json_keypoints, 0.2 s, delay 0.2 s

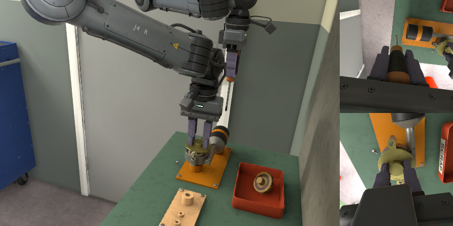R 347 30 94, 0 0 -100, 100 2 0, 27. L 379 219 239, 0 1 -100, -4 -100 -1, 28. Base. Camera 505 -635 461, -32 86 -40, 93 36 5
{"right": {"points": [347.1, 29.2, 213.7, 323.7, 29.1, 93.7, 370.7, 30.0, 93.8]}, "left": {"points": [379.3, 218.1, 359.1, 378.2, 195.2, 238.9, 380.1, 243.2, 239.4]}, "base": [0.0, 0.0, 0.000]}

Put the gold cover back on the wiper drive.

{"right": {"points": [346.6, 28.5, 211.8, 336.9, 28.8, 91.8, 356.9, 29.0, 91.9]}, "left": {"points": [379.6, 218.3, 359.6, 379.1, 209.4, 239.5, 379.9, 229.4, 239.7]}, "base": [0.1, 0.1, 0.000]}
